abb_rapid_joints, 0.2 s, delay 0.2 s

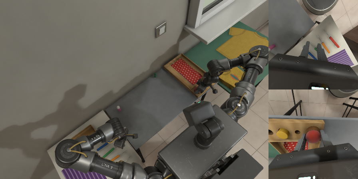R joints 96 76 -115 139 -65 -23 131, 356 -398 822, 24 7 -97, -28 96 0, 48. L joints 121 38 -119 144 -65 8 -133, 359 254 933, 0 0 -100, -59 81 0, 26. Torso joints 674. Base. Camera -7 277 2083, 46 -22 -86, -60 -79 -12
T_ROB_R: MoveAbsJ [96.0,76.4,-114.7,138.7,-65.1,-22.7,130.9], vmax, fine, tool0;
T_ROB_R: g_MoveTo 47.9;
T_ROB_L: MoveAbsJ [121.3,37.8,-119.2,143.8,-65.5,7.5,-132.8], vmax, fine, tool0;
T_ROB_L: g_MoveTo 25.8;
Set_torso [673.6];
Set_base [0.0,0.0,0.0];

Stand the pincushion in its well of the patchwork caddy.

T_ROB_R: MoveAbsJ [95.3,76.4,-114.8,138.4,-64.3,-23.4,130.2], vmax, fine, tool0;
T_ROB_R: g_MoveTo 62.9;
